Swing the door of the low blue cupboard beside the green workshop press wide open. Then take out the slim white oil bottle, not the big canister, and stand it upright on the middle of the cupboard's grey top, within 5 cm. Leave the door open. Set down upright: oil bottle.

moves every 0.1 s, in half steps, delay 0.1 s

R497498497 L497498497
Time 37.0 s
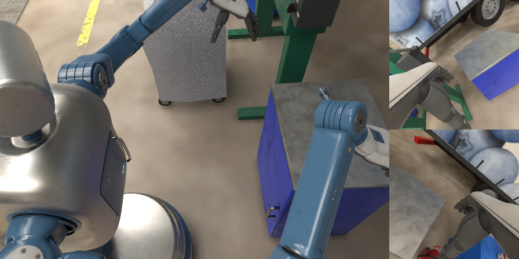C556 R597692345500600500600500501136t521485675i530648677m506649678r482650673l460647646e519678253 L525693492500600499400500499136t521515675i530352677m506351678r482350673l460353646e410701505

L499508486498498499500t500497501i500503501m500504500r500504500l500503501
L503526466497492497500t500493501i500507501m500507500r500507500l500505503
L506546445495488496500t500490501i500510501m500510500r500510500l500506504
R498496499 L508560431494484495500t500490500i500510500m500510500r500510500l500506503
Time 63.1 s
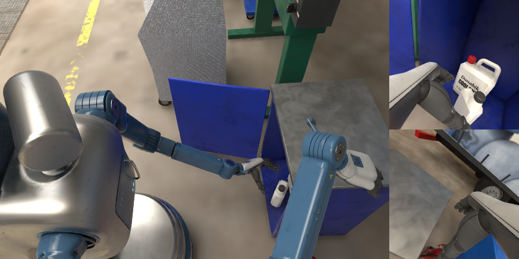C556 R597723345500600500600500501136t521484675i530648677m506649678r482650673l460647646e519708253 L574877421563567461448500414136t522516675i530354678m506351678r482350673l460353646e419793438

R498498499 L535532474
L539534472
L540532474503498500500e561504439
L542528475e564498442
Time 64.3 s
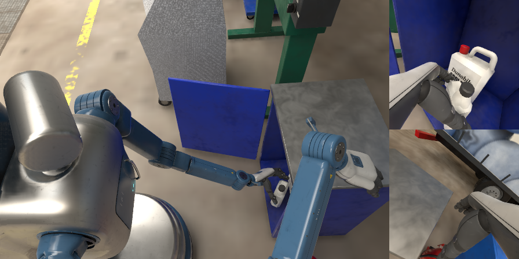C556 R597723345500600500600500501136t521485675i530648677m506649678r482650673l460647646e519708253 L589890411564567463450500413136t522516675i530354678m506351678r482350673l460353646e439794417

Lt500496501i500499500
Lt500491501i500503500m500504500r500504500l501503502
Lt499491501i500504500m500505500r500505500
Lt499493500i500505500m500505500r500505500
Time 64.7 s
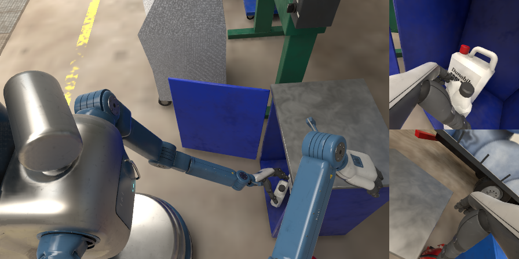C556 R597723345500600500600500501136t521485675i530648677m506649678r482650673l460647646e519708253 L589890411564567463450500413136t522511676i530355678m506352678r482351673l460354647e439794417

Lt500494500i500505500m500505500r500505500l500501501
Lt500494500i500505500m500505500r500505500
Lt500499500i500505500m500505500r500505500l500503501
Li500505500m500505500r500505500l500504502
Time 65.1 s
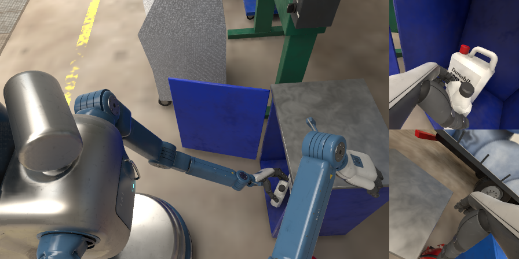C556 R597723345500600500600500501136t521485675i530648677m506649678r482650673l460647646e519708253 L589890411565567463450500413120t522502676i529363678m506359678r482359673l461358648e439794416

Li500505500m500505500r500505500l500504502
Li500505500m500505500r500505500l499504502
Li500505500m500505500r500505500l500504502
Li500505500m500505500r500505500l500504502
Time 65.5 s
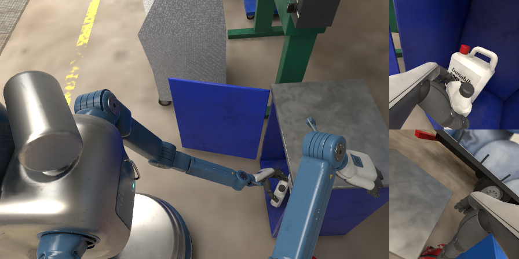C556 R597723345500600500600500501136t521485675i530648677m506649678r482650673l460647646e519708253 L589890411565567463451500413114t521503676i529369678m506366678r482365673l461364652e439794417

Li500505500m500505500r500505500l500504501
Li500505500m500505500r500505500l500504501
Li500505500m500505500r500505500l500504501
Li500505500m500505500r500505500l499502500
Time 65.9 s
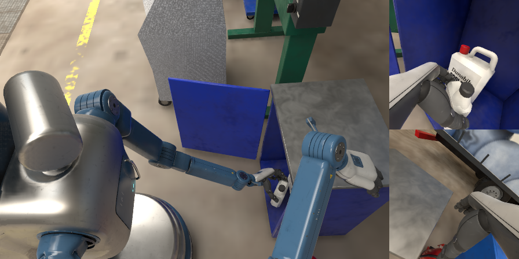C556 R597723345500600500600500501136t521485675i530648677m506649678r482650673l460647646e519708253 L589890411564567463450500413108t521503676i529376678m506372678r482372673l462374655e439794417

Li501500500m499505500r500505500
Lm499505500r500505500
Lm500505500r500505500l499495498
Lt500491501i500504500m500501500r500505500l499497498
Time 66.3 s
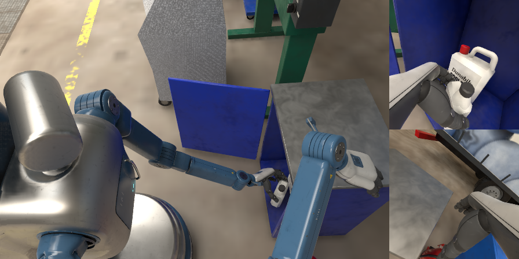C556 R597723345500600500600500501136t521485675i530648677m506649678r482650673l460647646e519708253 L589890412565567463451500413104t522503676i530377678m505379678r482379673l462381657e439794417

Lt500477502i499511500m500504500r500502500l499499498
Lt501466501i499516500m500508499r500504500
Lt501465500i499517499m500510498r500505500
Li500519498m501511498l499500499
Lt501467499
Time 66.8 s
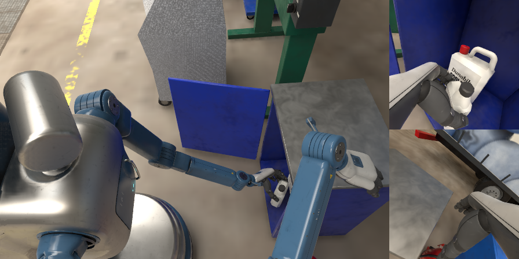C556 R597723345500600500600500501136t521485675i530648677m506649678r482650673l460647646e519708253 L588890411565567464451500413098t521498677i530379678m505378678r482378673l461381655e439794416

hold
Li499519499
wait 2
L496478502
L489460504
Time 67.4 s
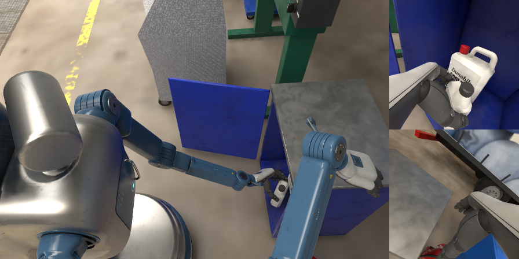C556 R597723345500600500600500501136t521484675i530648677m506649678r482650673l460647646e519708253 L588890411564567464451500413098t521498677i530379678m506378678r482378673l461382655e439794416

L468438507
L443426509498500499500e422504565
L413436516e404502568
L401450519e398500560
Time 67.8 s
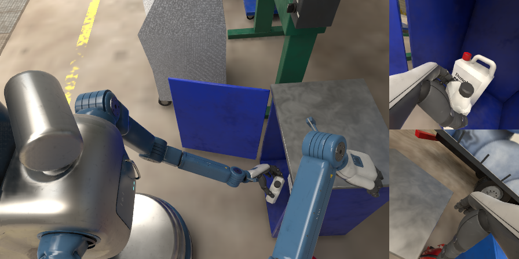C556 R597723346500600500600500501136t521485675i530648677m506649678r482650673l460647646e519708253 L579879414564568465452500412098t520498677i529379678m506378678r482378673l461382655e427795425

L394460521497500497500e396496553
L396458522e398488553
L401450522e405482554
L412442521t504467500e415476552
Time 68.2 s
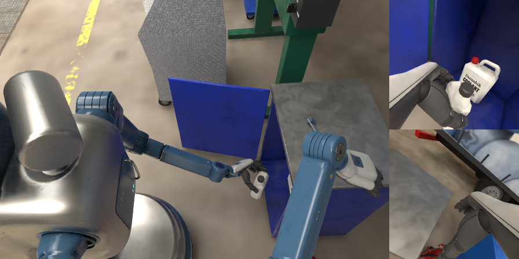C556 R597723345500600500600500501136t521485675i530648677m506649678r482650673l460647646e519708253 L557871418565568465453500412098t520498677i529379678m505378678r482378673l461382655e404794437

L438442516e440478544
L460452511e463482535
L482470503e488490521
L494484501498500499500e499496510
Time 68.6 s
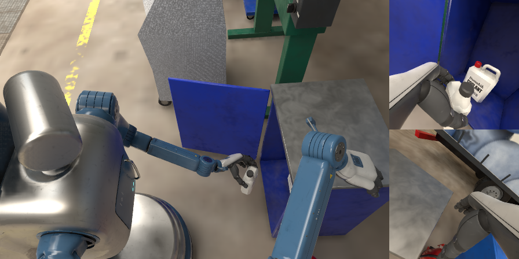C556 R597723345500600500600500501136t521485675i530648677m506649678r482650673l460647646e519708253 L545862422565568465452500412098t521498677i529379678m505378678r482378673l461382655e389790446

Le506500502
hold
L499488502
L498464506498502499500
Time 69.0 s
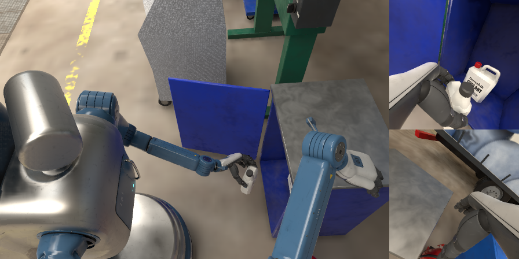C556 R597723346500600500600500501136t521485675i530648677m506649678r482650673l460647646e519708253 L545861421565567465453500412098t521498677i529379678m505378678r482378673l461382655e389789447

L495436512500504500500e501476545
L496406517500504500500e503464568
L497390519500506500500e504456579
L497380519498506499500e506450583
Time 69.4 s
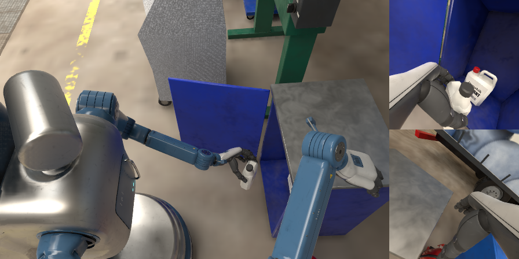C556 R597723346500600500600500501136t521485675i530648677m506649678r482650673l460647646e519708253 L545848424565567464451500413098t521498677i529379678m505378678r482378673l461382655e388785454

L496380520498508499500e509444583
L496380520500508500500e513440581
L498380522500508500500e517438579
L498378522500508497500e518434578
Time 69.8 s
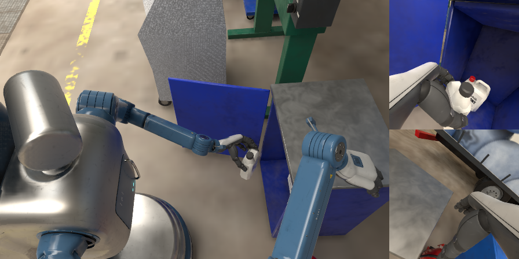C556 R597723345500600500600500501136t521484675i530648677m506649678r482650673l460647646e519708253 L544824428563567461448500415098t521498677i529379678m505378678r482378673l461382655e388774470

L496378520498508499500e518430575
L496378520498506499500e521426572
L496378520500506500500e524420572
L498380522500508500500e523414569
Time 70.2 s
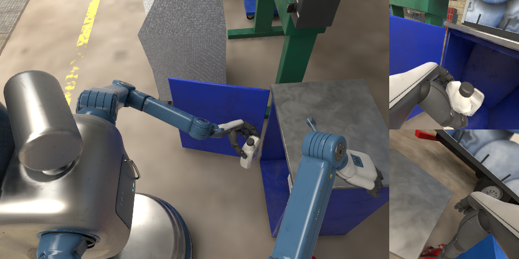C556 R597723346500600500600500501136t521484675i530648677m506649678r482650673l460647646e519708253 L544800432562567458444500417098t521498677i529379678m505378678r482378673l461382655e391761486

L498378522500508500500e523410566
L496378520501508498500e521404562
L496378520500506497500e521398559
L498378522498506499500e519392555
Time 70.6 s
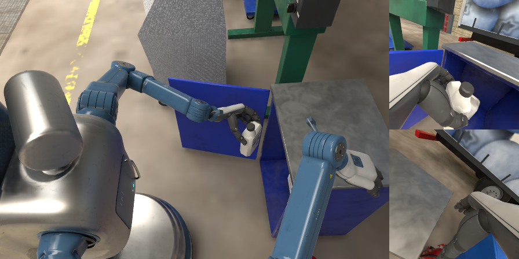C556 R597723346500600500600500501136t521485675i530648677m506649678r482650673l460647646e519708253 L543777436560567456440500420098t521498677i529379678m505378678r482378673l461382655e394743499

L496380523500506500500e514392548
L498378522500506500500e509400539
L498378522501506498500e504418527
L498378522501506498500
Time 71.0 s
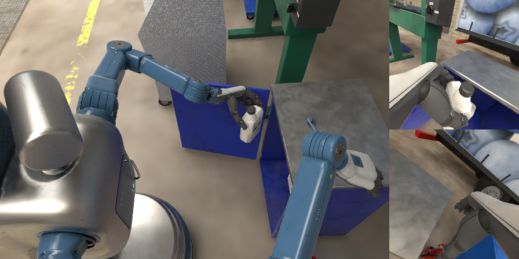C556 R597723346500600500600500501136t521484675i530648677m506649678r482650673l460647646e519708253 L543753441558566453437499422098t521498677i529379678m505378678r482378673l461382655e396722509

L498378522501506498500
L498378522500506500500
L502376520501506498500
L512378517501506498500e525450513
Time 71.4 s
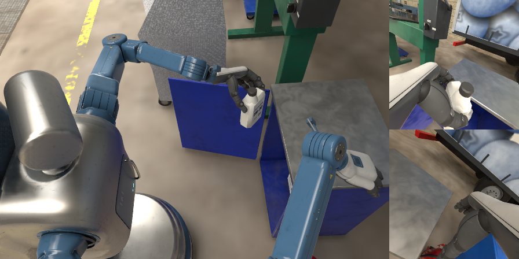C556 R597723345500600500600500501136t521485675i530648677m506649678r482650673l460647646e519708253 L543729445556567451434499425098t521498677i529379678m505378678r482378673l461382655e395714511

L527382512501506498500
L550398500500506497500
L570416488500504497500t504467500i500519499m500511499
L581444481500504500500
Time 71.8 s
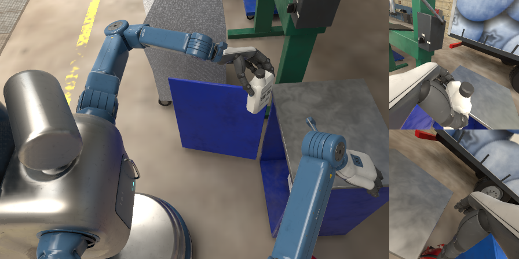C556 R597723346500600500600500501136t521484675i530648677m506649678r482650673l460647646e519708253 L550708445554566448431500428098t521498677i529379678m505378678r482378673l461382655e403701514

L582466477501504498500e573352496
L583484473
L588490469500502497500
L594492469500502497500
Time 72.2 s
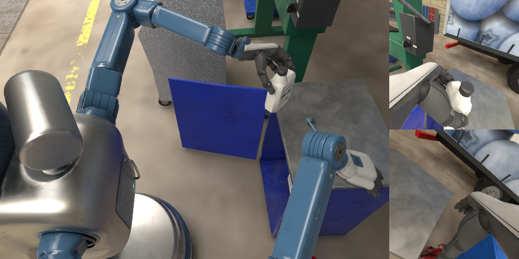C556 R597723346500600500600500501136t521484675i530648677m506649678r482650673l460647646e519708253 L569703440552567446428500431098t521498677i529379678m505378678r482378673l461382655e418670514

L598494467500502497500
L603496464501504498500
L604494462
L604494462503502497500
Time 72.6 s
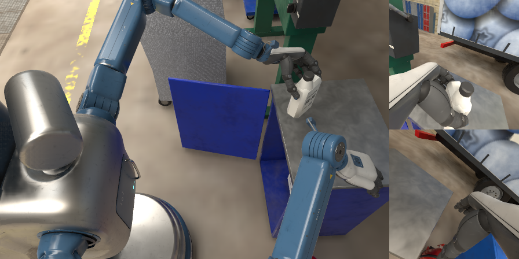C556 R597723345500600500600500501136t521484675i530648677m506649678r482650673l460647646e519708253 L591704432549567444425500434098t521498677i529379678m505378678r482378673l461382655e439648504

L605494465501502496500
L602502468501502496500
L592522470500502497500
L574544473t502468499
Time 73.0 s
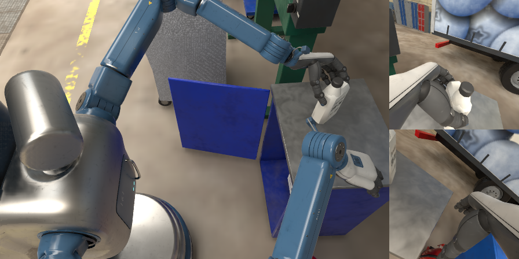C556 R597723345500600500600500501136t521485675i530648677m506649678r482650673l460647646e519708253 L613706424547567442422501437098t522498677i529379678m505378678r482378673l461382655e460638491

L544554485
L518552497
L502536504
L497520503
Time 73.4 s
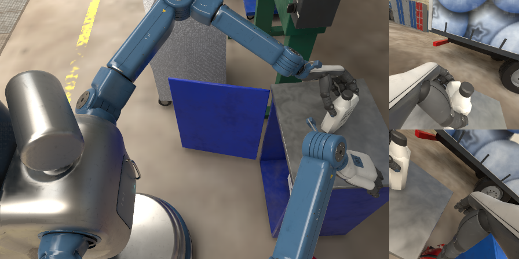C556 R597723346500600500600500501136t521485675i530648677m506649678r482650673l460647646e519708253 L622717421548566442422501437098t522498677i530379678m505379678r482379673l461382655e473644485

hold
L499518502
Lt499468500
hold
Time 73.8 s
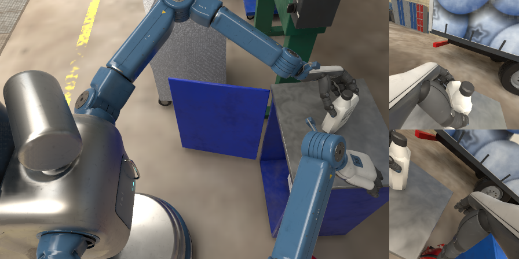C556 R597723345500600500600500501136t521484675i530648677m506649678r482650673l460647646e519708253 L622717421549566442422502437098t523498677i530379678m506379678r482379673l461382655e473646486

L499520502t499479501i500512500m500507499r500504500
L499518502t500495500i500503500m500502500r500501500
L498514499t500501500i500499500m500499500r500499500
Ll500499500
Li499499500m500499500r500499500l500498500
L496502502t499500500i500499500m500499500r500499500l500498500
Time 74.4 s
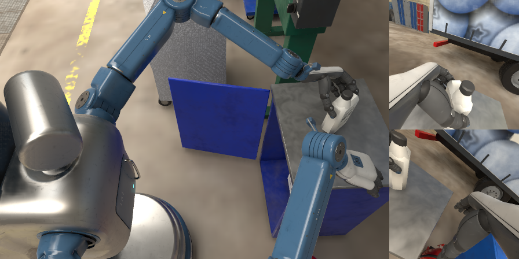C556 R597723345500600500600500501136t521485675i530648677m506649678r482650673l460647646e519708253 L622719421548566442422502437102t524501676i531377678m506377678r482378673l461381655e473647485

Lt500502500i500496500m500496500r500496500l500497500
Lt499506500i500490500m500490500r500490500l501494500
L495494503t498510500i500487500m500486500r500485500l501489498
L487480513t498509500i499489500m500487500r500486500l500486496
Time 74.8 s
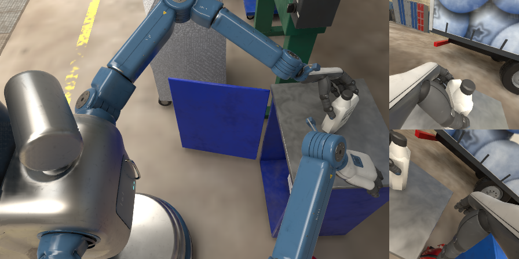C556 R597723345500600500600500501136t521485675i530648677m506649678r482650673l460647646e519708253 L622719421548566443423501437111t523504676i530372678m506372678r482372673l461376655e473647486

L475464526t499508498i499491500m500489499r500488500l499486494
L465448539t500504499i500493500m500490500r500490500l499487493
L459438546i500495500m500492500r500492500
L456434549i500495499l499493496
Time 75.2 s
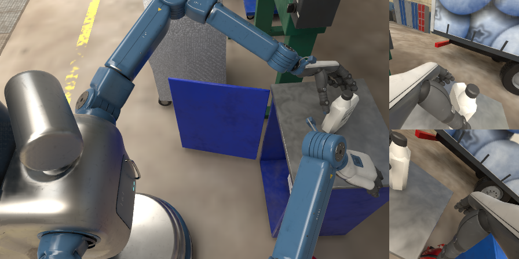C556 R597723346500600500600500501136t521484675i530648677m506649678r482650673l460647646e519708253 L618713426549566443423502436136t521515675i530357678m506355678r482354673l461360650e467644489

L453436550
L456438547e448478519
L461444540502502501500
L472456531
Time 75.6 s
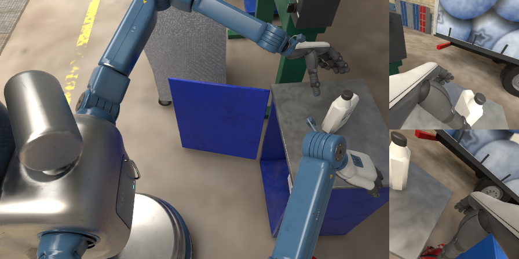C556 R597723345500600500600500501136t521485675i530648677m506649678r482650673l460647646e519708253 L608700437549566443423502436136t521516675i530352677m506351678r482350673l461357648e453639495

L482470519
L491486508
hold
hold
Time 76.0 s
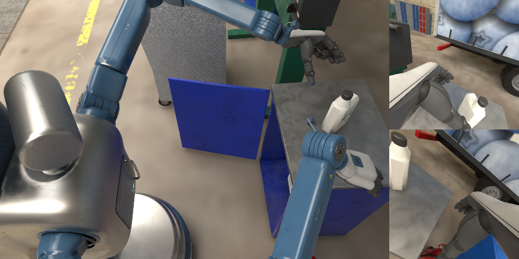C556 R597723345500600500600500501136t521484675i530648677m506649678r482650673l460647646e519708253 L604694442548566443423502437136t521516675i530352677m506351678r482350673l461357648e447637497

L497496497
hold
hold
L495496496
L495494496
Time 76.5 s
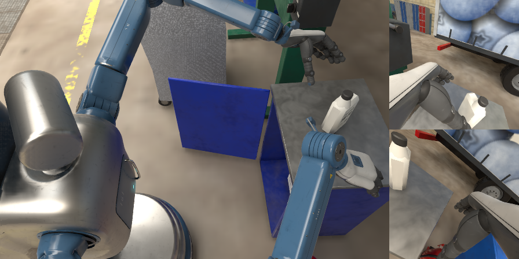C556 R597723346500600500600500501136t521484675i530648677m506649678r482650673l460647646e519708253 L604694442548566443423502437136t521516675i530352677m506351678r482350673l461357648e447637497

hold
hold
hold
hold
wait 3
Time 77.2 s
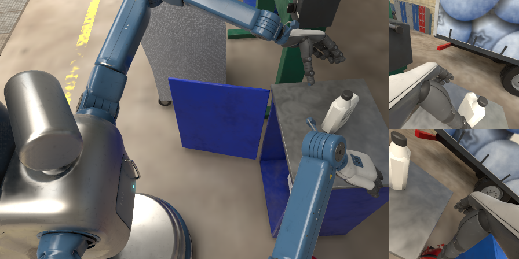C556 R597723345500600500600500501136t521485675i530648677m506649678r482650673l460647646e519708253 L604694442548566443422502437136t521516675i530352677m506351678r482350673l461357648e447637497

hold
hold
hold
hold
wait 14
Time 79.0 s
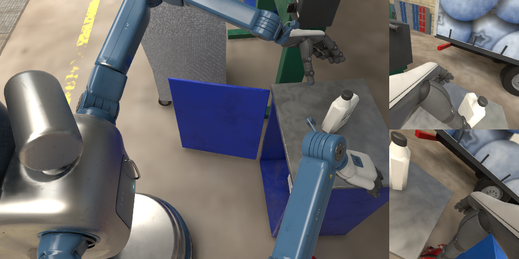C556 R597723345500600500600500501136t521484675i530648677m506649678r482650673l460647646e519708253 L604694442548566443422502437136t521516675i530352677m506351678r482350673l461357648e447637497

hold
hold
hold
hold
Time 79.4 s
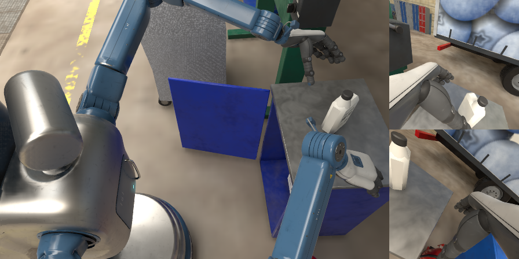C556 R597723345500600500600500501136t521485675i530648677m506649678r482650673l460647646e519708253 L604694442548566443422502437136t521516675i530352677m506351678r482350673l461357648e447637497

done
